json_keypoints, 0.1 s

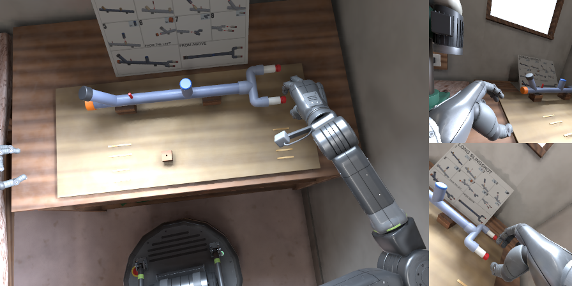R 492 -436 176, 21 0 -98, 98 1 21, 40, tips 15 19 124, 24 74 125, 6 74 126, -10 40 66, -21 39 59. L 479 308 110, 21 -79 -57, -94 -1 -34, 57, tips 15 -11 124, 24 -83 126, 7 -83 125, -10 -40 66, -21 -39 59. Base. Camera 247 -180 1019, 20 -5 -98, -19 -98 1
{"right": {"points": [466.5, -436.6, 293.2, 462.2, -436.7, 169.6, 521.0, -436.0, 182.2], "thumb": [14.9, 19.2, 124.2], "index": [24.0, 74.4, 125.4], "middle": [5.8, 74.3, 125.6], "ring": [-10.2, 40.1, 66.2], "little": [-21.1, 39.4, 59.4]}, "left": {"points": [453.5, 402.5, 179.0, 442.4, 307.3, 97.2, 515.3, 307.9, 123.1], "thumb": [14.9, -10.6, 124.4], "index": [24.3, -82.8, 125.9], "middle": [6.6, -83.1, 125.1], "ring": [-9.8, -39.8, 66.0], "little": [-21.1, -39.5, 59.2]}, "base": [0.0, 0.0, 0.000]}

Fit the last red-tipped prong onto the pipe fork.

{"done": true}
